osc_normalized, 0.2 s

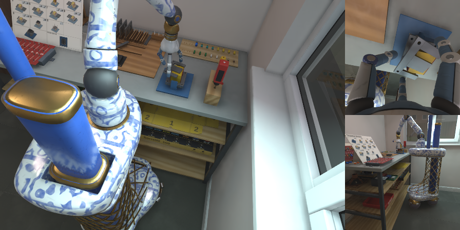R 455 -142 963, 0 0 -100, -24 -97 0, 105, tips 0 -21 146, 70 40 147, -69 40 147. Base. Camera -395 -291 1628, 62 6 -78, 22 -97 10

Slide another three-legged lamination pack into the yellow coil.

[-0.003, -0.005, -0.009, 0.000, 0.000, 0.000, -0.47, 0.000, 0.000, 0.000, 0.000, 0.000, 0.000, 0.000, 0.000, 0.000, 0.000, 0.000, 0.000]
